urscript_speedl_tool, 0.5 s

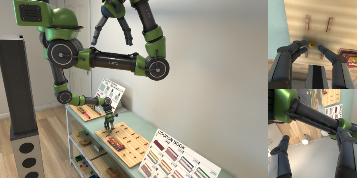R -77 79 716, 0 100 0, 86 0 51, 126, tips 0 -75 146, 12 74 147, -12 74 147. L -151 860 1281, -3 100 4, 63 5 -78, 28, tips 0 24 146, 12 -22 147, -12 -22 146. Base. Camera 1707, 2 35 93, 100 -6 0

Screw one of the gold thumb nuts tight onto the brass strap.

speedl(in_tool([0.000, 0.000, 0.000, 0.00, 0.00, 0.00]), a=5) # right
rq_move(0) # right
set_thumb([0.000, 0.000, 0.000]) # right
set_index([0.000, 0.000, 0.000]) # right
set_middle([0.000, 0.000, 0.000]) # right
speedl(in_tool([0.000, 0.001, 0.010, 0.00, 0.00, 0.00]), a=5) # left
rq_move(198) # left
set_thumb([0.000, 0.000, 0.000]) # left
set_index([0.000, 0.000, 0.000]) # left
set_middle([0.000, 0.000, 0.000]) # left
set_base([0.000, 0.000, 0.000])
